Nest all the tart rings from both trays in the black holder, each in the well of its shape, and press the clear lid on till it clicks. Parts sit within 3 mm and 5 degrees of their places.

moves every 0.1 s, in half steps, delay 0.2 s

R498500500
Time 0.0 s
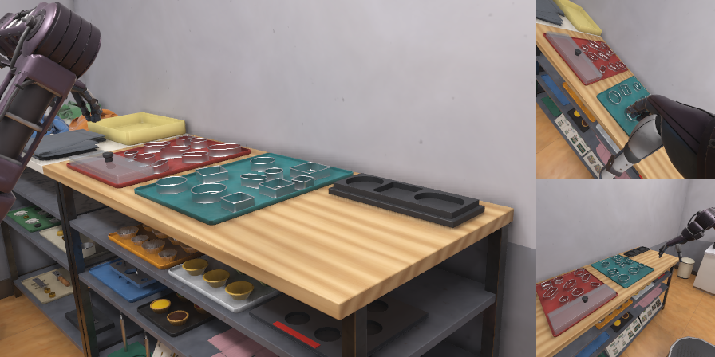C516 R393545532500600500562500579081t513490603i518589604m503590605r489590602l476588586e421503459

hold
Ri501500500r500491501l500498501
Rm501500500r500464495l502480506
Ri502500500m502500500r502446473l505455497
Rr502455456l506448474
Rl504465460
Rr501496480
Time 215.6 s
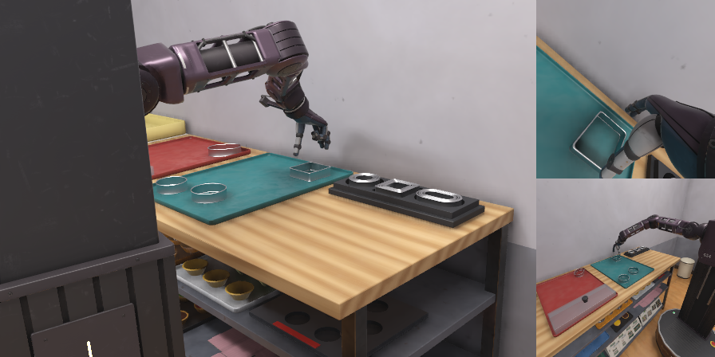C516 R520586601500600499578500562081t513490603i520589604m505590605r492533555l482533550e501517523

hold
hold
hold
hold
R500498498
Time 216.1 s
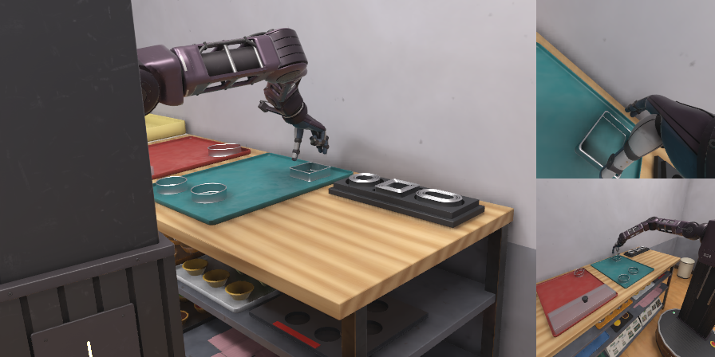C516 R520587601500600500578500562081t513490603i520589604m505590605r492533555l482533550e501517523

hold
R500498498
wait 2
R498518498
R500538498
R500546498500502502500
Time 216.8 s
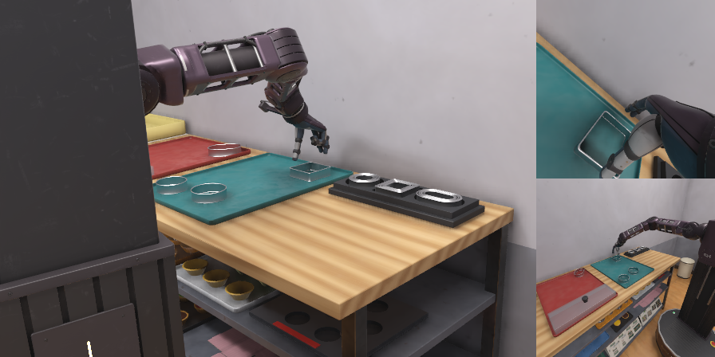C516 R520587601500600500578500562081t513490603i520589604m505590605r492533555l482533550e501517523

R500538500
R498520500
hold
hold
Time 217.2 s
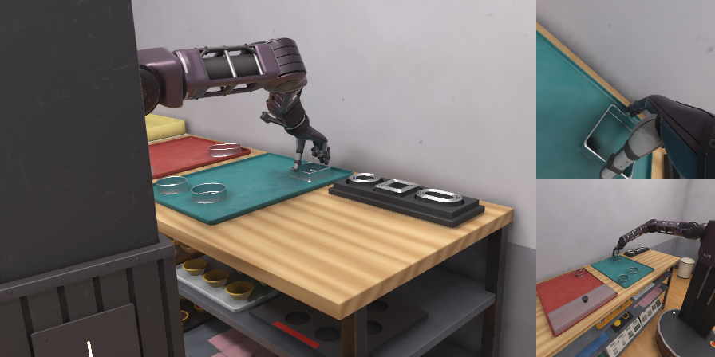C516 R521595601499600500579501562081t513490603i520589604m505590605r492533555l482533550e500522524

Rt500506501i500493501m500495500
Ri500492501
Ri500493501m500495500
Rt500499500i500499500m500495500
Rt500501501i500497500m500499500
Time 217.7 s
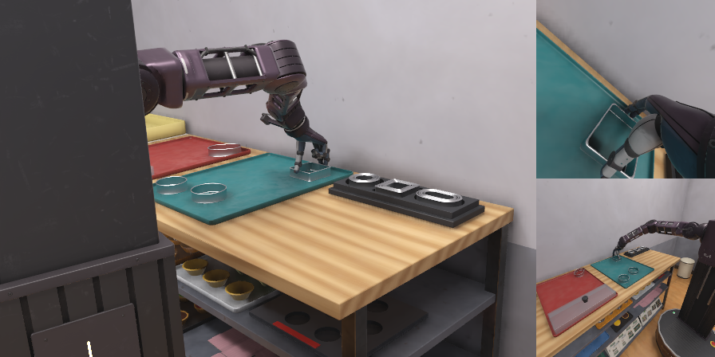C516 R520595601499600500579500562080t513493603i520584605m505586605r492533555l482533550e500522524

Rt500506502i500495501m500497500r500500499l500500499
Rt500513503i500493501m500496500r500500497l501500498
Rt500513503m500495500
R498494498t500513503i499493501m500495501l501501498
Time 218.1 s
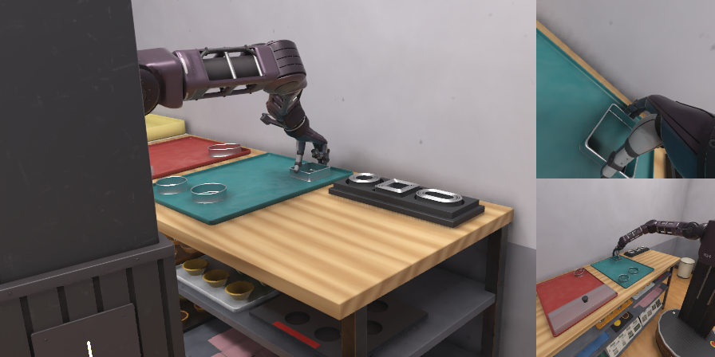C516 R521595601499600500579501562078t513492604i520582605m505583605r492533555l482533550e500522524

R498472498i499491501m500494500r500500498l501500498
R500444496t501512502r500500498
R509416484m500494500r500500498l500500498
R520406469500498500500
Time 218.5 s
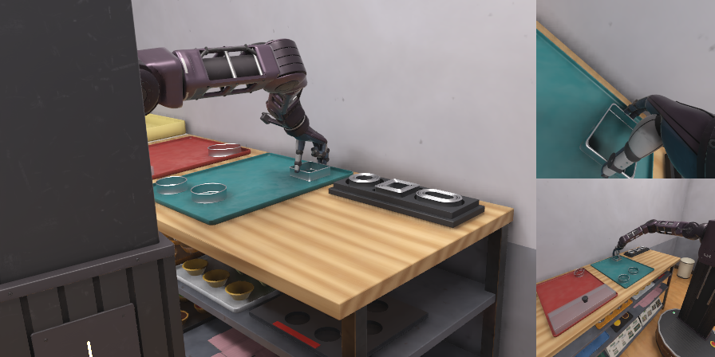C516 R521592601499600500579500562076t512494604i520582605m505583605r492533552l483533547e501519523

R541432440i500493501r500500498l500500498
R561468415500498500500
R573494400
R576498398r500501498l500501498
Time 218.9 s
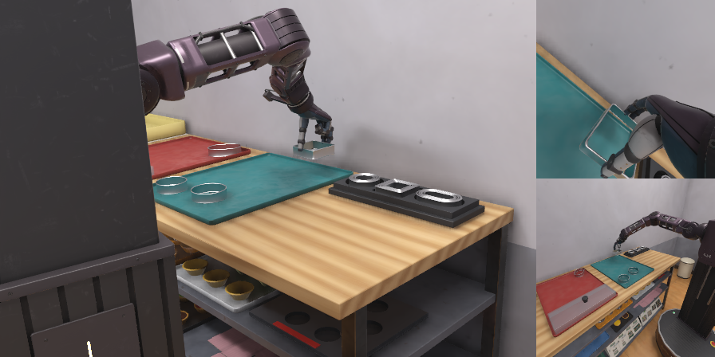C516 R526578594500600500578500562076t513493604i520582605m505582605r492533550l482533545e502502516

R574498398498498500500
R572498398
R572498398
R571498400i499492501r500501500l500501500
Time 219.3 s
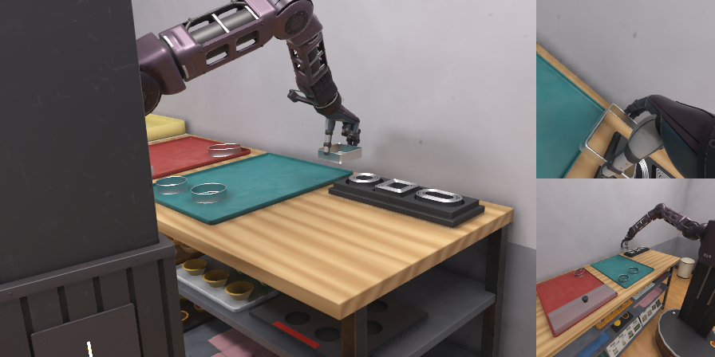C516 R541578574499600500577500563076t513493604i520582605m505582605r492534548l482534543e503493507

R571498402500498498500
R569498402
R561502413
R548502430r499501499
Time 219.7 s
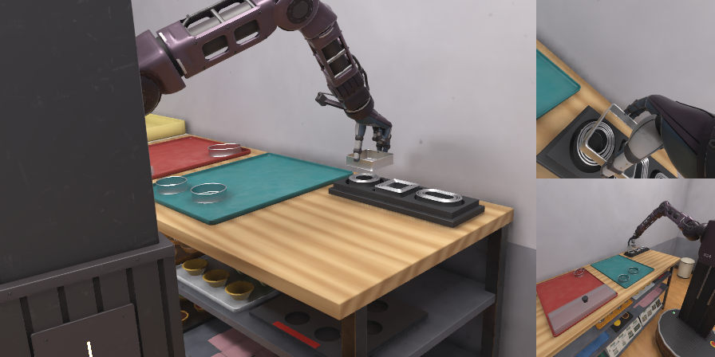C516 R555578555500600501577500564076t513493604i520582605m505582605r492535548l482535543e506493495

R526504461
R507504484498500500500
hold
R496500502
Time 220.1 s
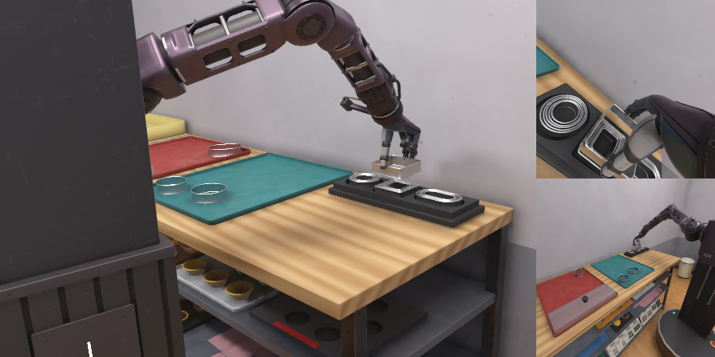C516 R564579543500600501577500564076t513493604i520582605m505582605r491536547l482535543e509498485

hold
hold
hold
hold
hold
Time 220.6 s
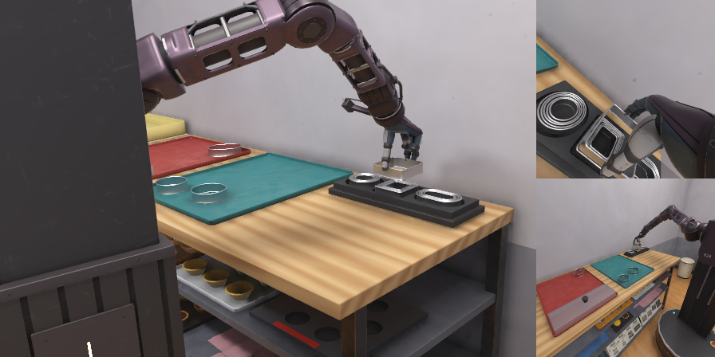C516 R564579543500600500577500564076t513493604i520582605m505582605r491536547l482535543e509498485

R494498502
hold
hold
R496498502
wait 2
R496510506494500496500
R496524508490502491500
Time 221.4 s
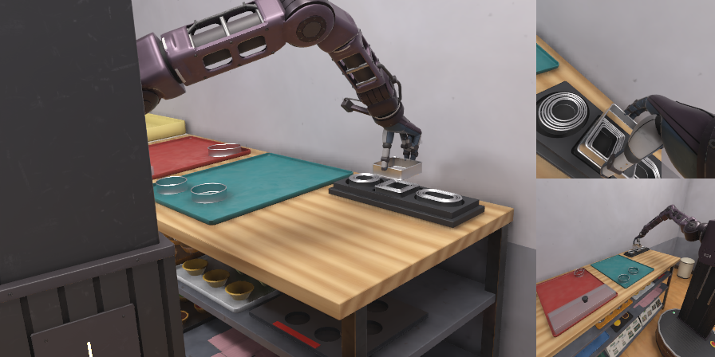C516 R564579543500600500577500564076t513493604i520582605m505582605r491536547l482535543e509497486

R494532508490502493500
R496528504
R496518500t500512502
R496510498
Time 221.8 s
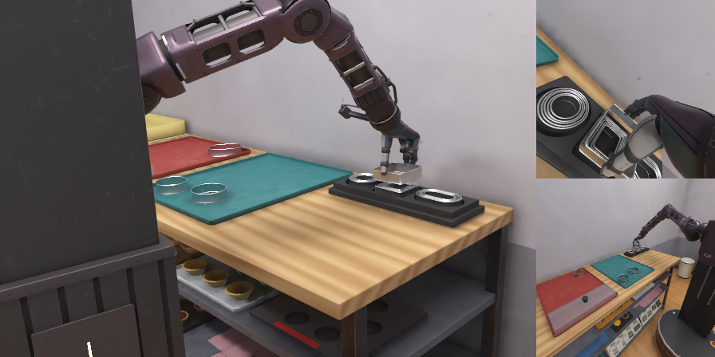C516 R564584544503600495577501563076t513493604i520582605m505582605r491536547l482535543e508497494

R498506498
R498504498
R498506498
R496506500
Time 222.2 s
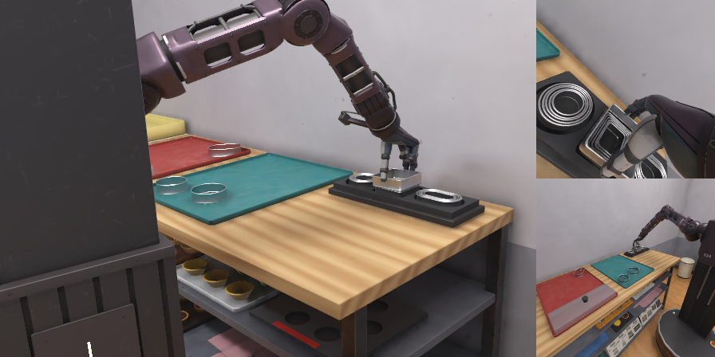C516 R564586544503600495577501563076t513493604i520582605m505582605r491536547l482535543e508498495

hold
R496502502
hold
hold
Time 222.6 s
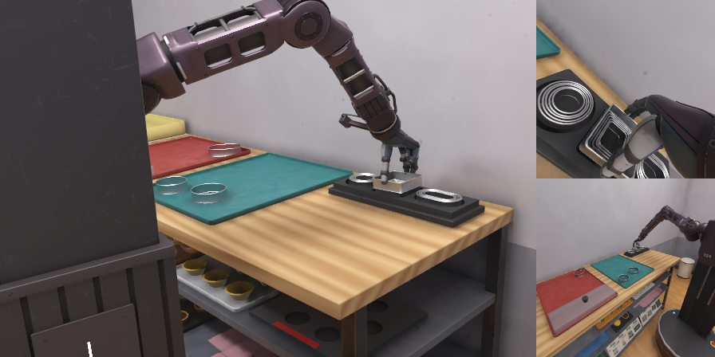C516 R564587544503600495577501563076t513493604i520582605m505582605r491536547l482535543e508499496

hold
R496498498500500498500
R496500498
R496504500
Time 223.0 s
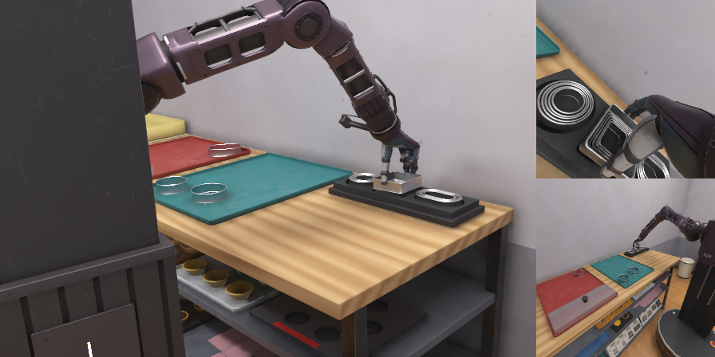C516 R564587544504600495577500563076t513493604i520582605m505582605r491536547l482535543e508499496

R496506500
R494506502
R492504504
R492506504
